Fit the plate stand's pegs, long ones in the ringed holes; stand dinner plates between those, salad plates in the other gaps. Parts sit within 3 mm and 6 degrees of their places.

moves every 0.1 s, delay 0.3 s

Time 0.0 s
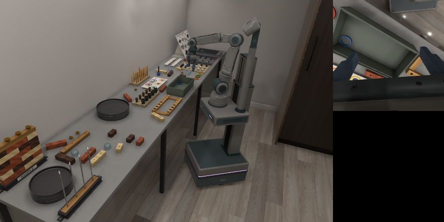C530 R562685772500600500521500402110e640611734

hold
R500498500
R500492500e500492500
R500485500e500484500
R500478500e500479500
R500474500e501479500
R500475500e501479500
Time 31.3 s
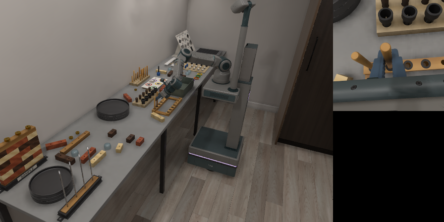C530 R488721690435571528540500592011e544650754

R500506500
R500505500
R500505500
R500505500
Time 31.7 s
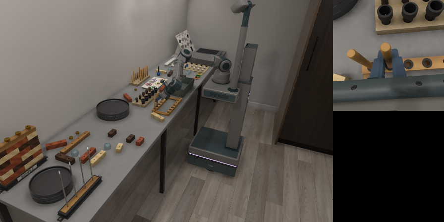C530 R488724690435571529540500592011e544652754

R500506500
Re498506501
hold
hold
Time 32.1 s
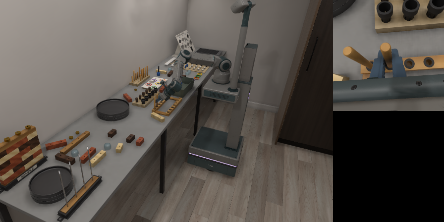C530 R488726690435571528540500592011e544653753

R500500500
hold
hold
hold
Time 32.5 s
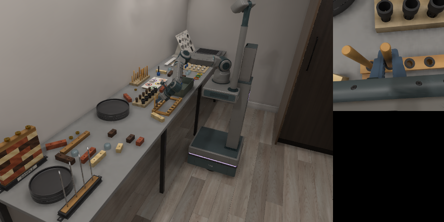C530 R488726690435571529540500592011e544654754

hold
hold
hold
R500500500500500500511
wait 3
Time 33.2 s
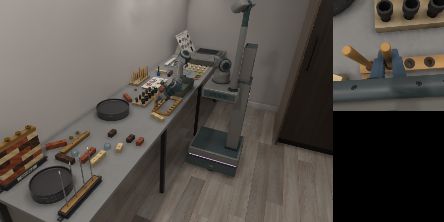C530 R488726690435571529540500592023e544654754

hold
hold
hold
hold
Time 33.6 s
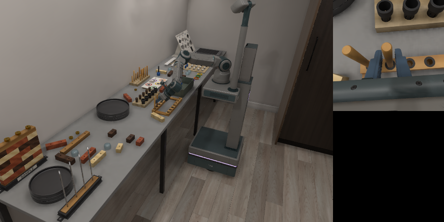C530 R488726690435571529540500592022e544654754

R500500501
hold
hold
hold
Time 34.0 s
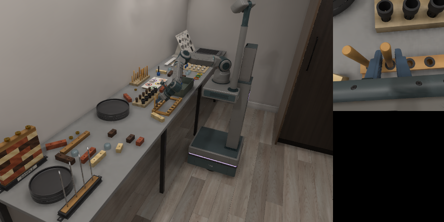C530 R488726690435571529540500592022e544654754

hold
hold
hold
R505486499
